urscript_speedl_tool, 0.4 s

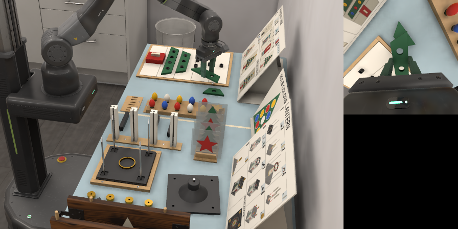R 172 969 1701, 0 100 0, -71 0 -70, 41. Base. Camera 1041, 1 57 82, 100 -2 0

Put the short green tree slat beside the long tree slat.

speedl(in_tool([-0.179, -0.110, -0.021, 0.01, 0.01, 1.06]), a=5)
rq_move(183)
set_base([0.000, 0.000, 0.000])
